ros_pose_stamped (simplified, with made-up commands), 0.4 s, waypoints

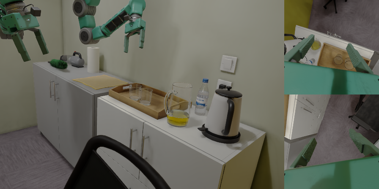R 543 -24 359, 6 33 -94, 92 -39 -8, 104. L 284 388 364, 45 -13 -88, -80 -50 -34, 102. Base. Camera 1405 133 499, -91 26 -31, 25 97 7
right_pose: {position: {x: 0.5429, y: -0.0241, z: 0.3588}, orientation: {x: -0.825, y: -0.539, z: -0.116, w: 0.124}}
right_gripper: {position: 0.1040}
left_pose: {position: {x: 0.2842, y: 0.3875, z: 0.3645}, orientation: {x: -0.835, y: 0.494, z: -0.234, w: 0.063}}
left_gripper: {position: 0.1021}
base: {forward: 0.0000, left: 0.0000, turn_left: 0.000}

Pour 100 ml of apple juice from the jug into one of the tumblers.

right_pose: {position: {x: 0.5429, y: -0.0242, z: 0.3588}, orientation: {x: -0.825, y: -0.539, z: -0.115, w: 0.124}}
left_pose: {position: {x: 0.3358, y: 0.4165, z: 0.3442}, orientation: {x: -0.843, y: 0.517, z: -0.125, w: 0.076}}
left_gripper: {position: 0.0840}
base: {forward: 0.0000, left: -0.0001, turn_left: 0.000}
